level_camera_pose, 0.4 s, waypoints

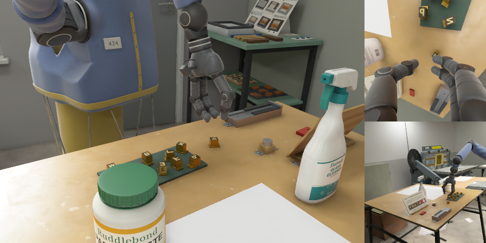R 104 343 826, 28 95 -16, -61 30 74, 31, tips 0 -27 177, 15 26 178, -15 26 178. Base. Camera 456, 1 41 91, 100 -2 0
R526586456528595484439530574031t500500500i500500500m500500500 B500500500

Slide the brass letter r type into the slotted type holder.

R526586458511599488402513513031
